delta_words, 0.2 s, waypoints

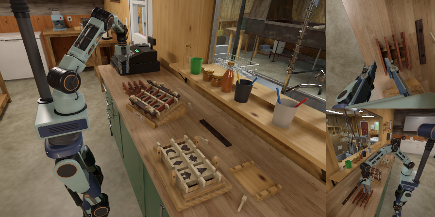R -279 486 1436, -1 100 0, 92 1 39, 32. Base. Camera 650, 1 49 87, 100 -2 0

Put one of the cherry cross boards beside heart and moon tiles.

R down 58 ccw 1 B500500500
